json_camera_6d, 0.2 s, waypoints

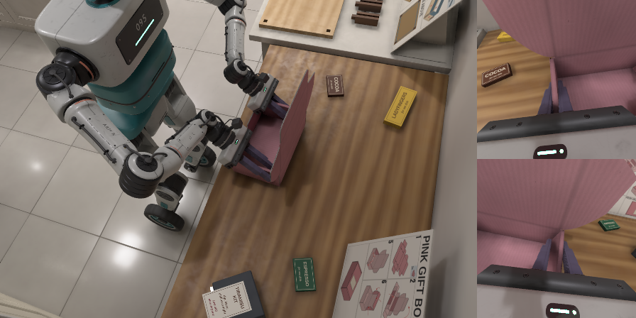R 98 42 1201, 77 57 30, -39 78 -49, 27. L 189 -137 1328, 77 54 34, -40 82 -41, 9. Base. Camera 1133, -10 -48 -87
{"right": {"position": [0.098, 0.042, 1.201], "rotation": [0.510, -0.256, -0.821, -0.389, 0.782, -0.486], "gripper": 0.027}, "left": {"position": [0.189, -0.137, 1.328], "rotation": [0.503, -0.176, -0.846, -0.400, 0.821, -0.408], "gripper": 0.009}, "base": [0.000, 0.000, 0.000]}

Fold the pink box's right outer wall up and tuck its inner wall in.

{"right": {"position": [0.097, 0.049, 1.202], "rotation": [0.528, -0.284, -0.800, -0.392, 0.754, -0.526], "gripper": 0.017}, "left": {"position": [0.191, -0.136, 1.333], "rotation": [0.483, -0.194, -0.854, -0.391, 0.825, -0.409], "gripper": 0.000}, "base": [0.000, 0.000, 0.000]}
